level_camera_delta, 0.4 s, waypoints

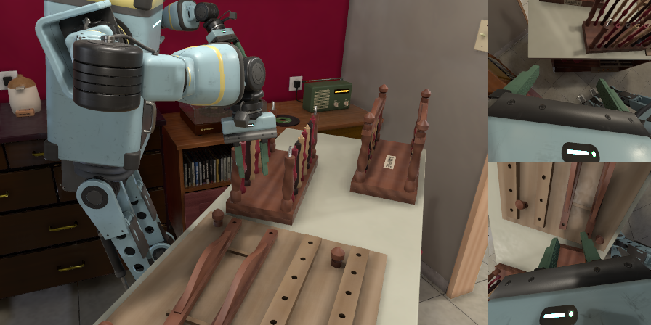R 26 389 799, 12 98 -13, -99 11 -11, 40. L -30 288 1530, 52 76 -38, -59 0 -81, 110. Base. Camera 585, 1 42 91, 100 -2 0

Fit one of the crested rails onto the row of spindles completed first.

R484554349518550509500 L500500500500500500500 B500500500
